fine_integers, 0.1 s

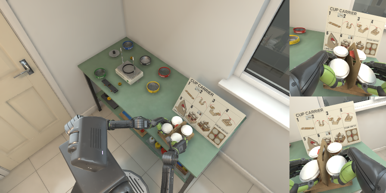R 507 -44 84, 30 65 -70, 91 -42 0, 60, tips 16 9 124, 21 84 125, 4 84 125, -13 79 121, -27 81 109. L 506 46 84, 30 -65 -70, -91 -42 0, 60, tips 16 -11 124, 21 -86 125, 3 -85 125, -13 -81 122, -28 -84 109. Base. Camera 56 -347 1266, 34 48 -81, 79 -61 -3
50711,-4363,8437,-21557,-13816,-9061,5982,1560,899,12413,2075,8383,12507,382,8378,12475,-1257,7881,12139,-2747,8061,10925,50559,4596,8423,21656,-13784,9059,5967,1610,-1101,12425,2057,-8608,12490,337,-8527,12537,-1273,-8083,12171,-2758,-8358,10876,0,0,0

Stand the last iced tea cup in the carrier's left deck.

50745,-4354,8332,-21555,-13813,-9063,4490,1637,3094,12203,1993,7138,12477,399,7692,12418,-1171,7658,12145,-2741,8047,10926,50560,4631,8513,21648,-13787,9080,4483,1645,-3182,12134,2049,-7614,12450,365,-7880,12468,-1278,-7973,12175,-2758,-8362,10874,3,4,-2
